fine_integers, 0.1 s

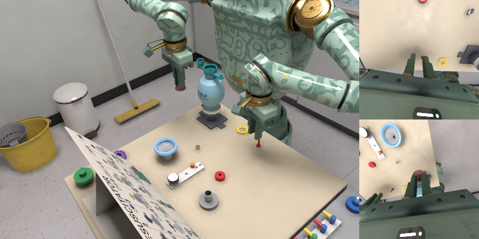R 441 24 201, 1 1 -100, -8 -100 -1, 13. L 357 275 102, 0 -1 -100, -17 -98 1, 20. Base. Camera 881 707 712, -41 -66 -63, -80 59 -10
44083,2402,20050,-31332,1232,-84,1277,35703,27517,10222,31187,-2744,41,2005,0,0,0

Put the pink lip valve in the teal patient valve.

39526,3396,24514,-31331,1366,53,1005,35698,27518,10234,31189,-2744,53,2005,0,8,2
